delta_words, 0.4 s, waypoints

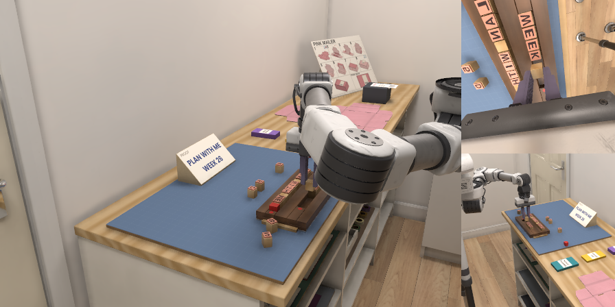R 180 420 900, 0 100 1, 87 0 -49, 19. Base. Camera 498, -1 36 93, 100 2 0

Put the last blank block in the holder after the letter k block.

R right 1 down 22 away 2 close 19
